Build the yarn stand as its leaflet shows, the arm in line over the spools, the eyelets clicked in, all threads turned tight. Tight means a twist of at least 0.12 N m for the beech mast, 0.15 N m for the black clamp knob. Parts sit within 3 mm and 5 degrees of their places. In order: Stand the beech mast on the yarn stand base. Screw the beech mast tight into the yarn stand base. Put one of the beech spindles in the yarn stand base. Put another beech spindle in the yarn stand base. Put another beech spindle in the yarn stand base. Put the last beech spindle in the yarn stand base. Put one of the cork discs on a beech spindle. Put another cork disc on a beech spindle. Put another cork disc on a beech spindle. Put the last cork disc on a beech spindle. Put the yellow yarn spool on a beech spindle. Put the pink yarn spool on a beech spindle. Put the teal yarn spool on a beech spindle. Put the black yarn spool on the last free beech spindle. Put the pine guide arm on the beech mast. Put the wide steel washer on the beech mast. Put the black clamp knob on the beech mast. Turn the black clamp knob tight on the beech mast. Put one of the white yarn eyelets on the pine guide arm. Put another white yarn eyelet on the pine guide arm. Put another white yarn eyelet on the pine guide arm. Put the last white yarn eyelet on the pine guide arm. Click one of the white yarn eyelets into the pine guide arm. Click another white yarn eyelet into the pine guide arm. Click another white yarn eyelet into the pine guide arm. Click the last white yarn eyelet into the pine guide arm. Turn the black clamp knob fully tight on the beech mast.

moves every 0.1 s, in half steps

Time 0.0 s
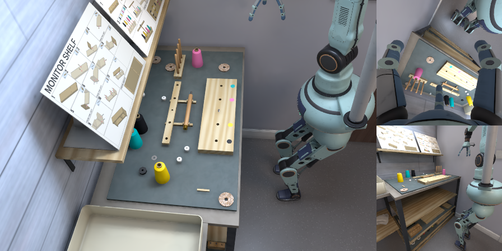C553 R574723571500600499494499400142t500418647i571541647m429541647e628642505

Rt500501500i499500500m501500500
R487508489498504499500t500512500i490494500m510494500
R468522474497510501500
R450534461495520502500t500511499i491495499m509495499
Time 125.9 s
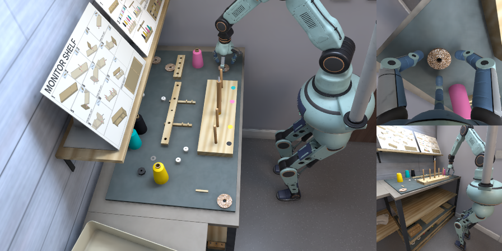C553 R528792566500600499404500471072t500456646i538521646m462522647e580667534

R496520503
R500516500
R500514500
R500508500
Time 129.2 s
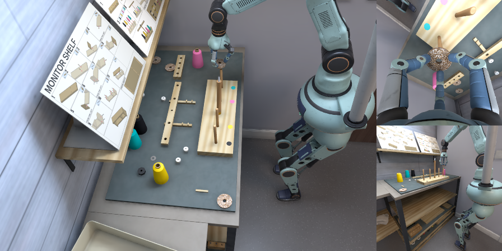C553 R519755529501600500400501497041t500471646i527514647m478515646e595652514

R509518471
R506516483
R503516495
R501516498
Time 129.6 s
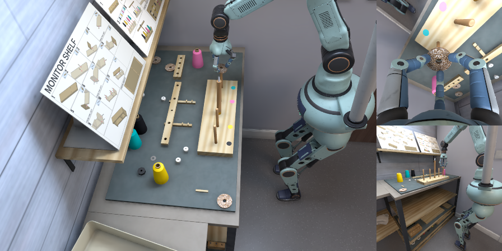C553 R520758526501600500400501497041t500471646i527514647m478515646e595652513

R500516500
R500522500
R503540499
R503560499
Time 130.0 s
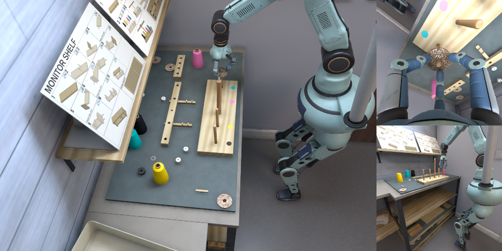C553 R521765526501600500400501497041t500471646i527514647m478515646e592654513

R501572498
R501578498
R503572499
R503562499
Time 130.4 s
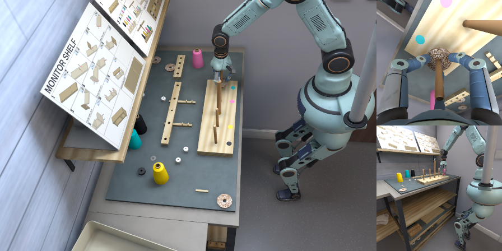C553 R521781525501600500400501497041t500471646i527514647m478515646e584659515

R501542498
R501524498
R500512500
R500504500
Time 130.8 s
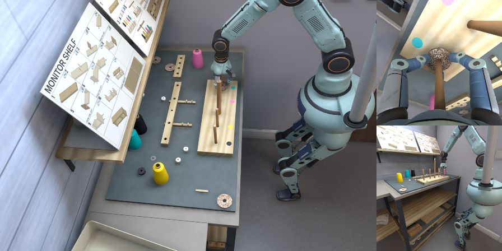C553 R521786525501600500400501497041t500471646i527514647m478515646e581661515

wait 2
Rt500515494i480490491m516489492
R500500500t500503498i492497496m503496497
R500498500t500489500i507506499m488504500
R500494500t500484500i512509500m483508501
R500480500t500483501i515510501m482509501
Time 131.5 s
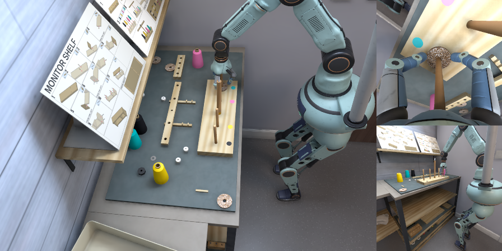C553 R521785525501600500400501497061t500460646i533519646m467519646e582661515

R500460500t500491501i509506501m490506501
R500432500t500497500m496502500
R500412500i501500500
R500414500
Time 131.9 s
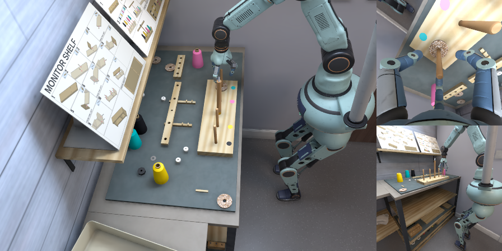C553 R521771525500600500400500497074t500455647i539523647m461522647e589656514

R499430502
R493456505500496500500
R483484512501492503500
R468504525505482504500
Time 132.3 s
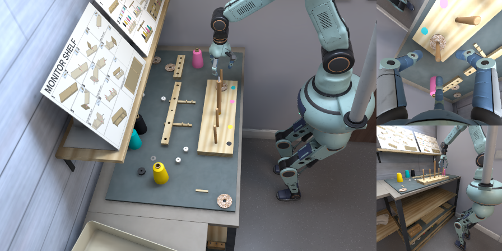C553 R518761527499600500400499492074t500455647i539522647m461523647e593653513

R451512537508474506500
R443518544509468509500
R441522545511466510500
R441522545513466511500
